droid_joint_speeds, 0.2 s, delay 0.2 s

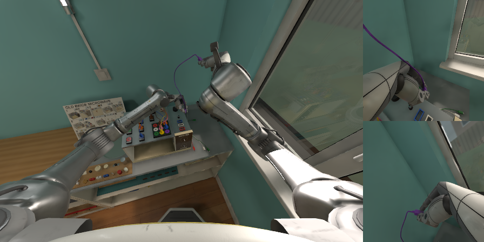R joints 46 25 -36 132 -11 -100 121, 641 -90 1424, 75 56 -35, 63 -76 13, 1, tips 16 38 135, 18 61 136, 7 48 69, -11 46 61. L joints 46 26 -43 91 56 -57 38, 697 -19 1097, -21 -46 -86, -90 43 -2, 0, tips 17 -41 134, 18 -63 135, 7 -48 68, -11 -46 60. Torso joints 940. Base. Head 0 49. Camera 136 0 1635, 66 0 -75, 0 -100 0

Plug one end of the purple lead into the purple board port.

[-0.49, -0.12, -0.45, 0.07, -0.71, 0.07, 0.30, 1.00, 0.002, 0.019, -0.010, 0.002, -0.013, -0.006, 0.000, 0.000, 0.000, 0.000, 0.000, 0.000, -0.13, 0.28, 0.09, 0.41, 0.14, -0.15, 0.01, 1.00, 0.000, 0.000, 0.000, 0.000, 0.000, 0.000, 0.000, 0.000, 0.000, 0.000, 0.000, 0.000, 0.000, 0.000, 0.000, 0.00, 0.00, 0.00]
